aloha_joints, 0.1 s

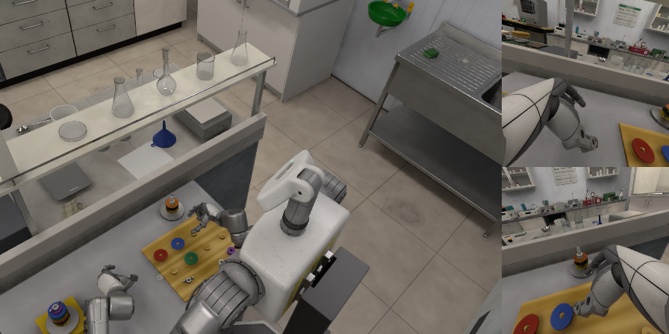R joints 4 31 -58 117 -29 -67 126, 493 -96 99, 41 53 -74, 78 -62 0, 41, tips 12 11 134, 16 91 136, 6 47 80, -11 44 71. L joints 5 58 -33 107 -148 24 -98, 520 232 99, 22 -68 -70, -95 -31 0, 45, tips 12 -9 134, 16 -93 136, 7 -47 81, -11 -43 72. Torso joints 895. Camera -155 612 1523, 35 -58 -74, -77 -63 13
[0.095, 1.014, -0.573, 1.876, -2.581, 0.413, -1.717, 0.43, 0.012, -0.009, 0.134, 0.016, -0.093, 0.136, 0.007, -0.047, 0.081, -0.011, -0.043, 0.072, 0.073, 0.549, -1.009, 2.036, -0.511, -1.163, 2.200, 0.40, 0.012, 0.011, 0.134, 0.016, 0.091, 0.136, 0.006, 0.047, 0.080, -0.011, 0.044, 0.071, 0.895]

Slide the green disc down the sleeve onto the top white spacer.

[0.096, 1.015, -0.573, 1.877, -2.581, 0.414, -1.717, 0.43, 0.012, -0.009, 0.134, 0.016, -0.093, 0.136, 0.007, -0.047, 0.081, -0.011, -0.043, 0.072, 0.019, 0.555, -1.077, 2.063, -0.578, -1.119, 2.184, 0.40, 0.012, 0.011, 0.134, 0.016, 0.091, 0.136, 0.006, 0.047, 0.080, -0.011, 0.044, 0.071, 0.895]
